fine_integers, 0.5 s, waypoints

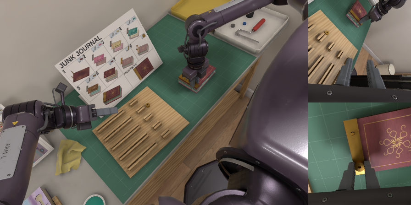R 410 -232 58, 0 0 -100, -15 -99 0, 17. L 496 133 250, -32 -76 -57, -71 -21 67, 26. Base. Camera 119 250 831, 41 -33 -85, -77 -63 -13
41029,-23226,5840,-31279,2427,-8,1688,49551,13326,25007,19046,-10516,1269,2638,0,0,0

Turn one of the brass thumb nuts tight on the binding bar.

41043,-23222,5768,-31234,2957,2,2689,49581,13316,24960,19046,-10514,1279,2638,2,-1,0
